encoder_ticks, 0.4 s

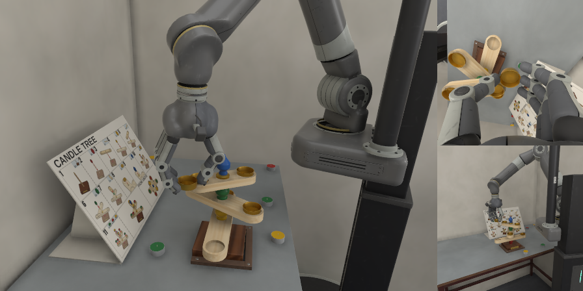R joints -42 24 25 106 -35 62 20, 318 449 247, 8 -3 -100, 77 64 4, 40, tips 0 -32 176, 30 28 178, 0 30 178, -30 29 178. Torso joints 784. Base. Camera -6 968 544, 41 -85 -34, -90 -44 3
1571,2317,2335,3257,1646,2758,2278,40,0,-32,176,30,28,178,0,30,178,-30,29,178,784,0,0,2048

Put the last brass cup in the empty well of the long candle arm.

1467,2379,2289,3315,1653,2635,2587,24,0,-31,176,30,28,178,0,27,178,-30,29,178,784,0,0,2048
